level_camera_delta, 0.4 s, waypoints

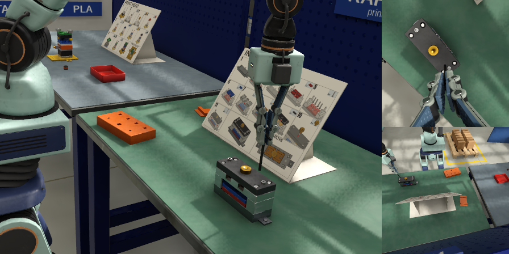R 186 349 820, 1 100 -1, 99 -1 14, 4. Base. Camera 548, 3 39 92, 100 -8 0

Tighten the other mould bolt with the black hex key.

R510508485500461500496 B500500500
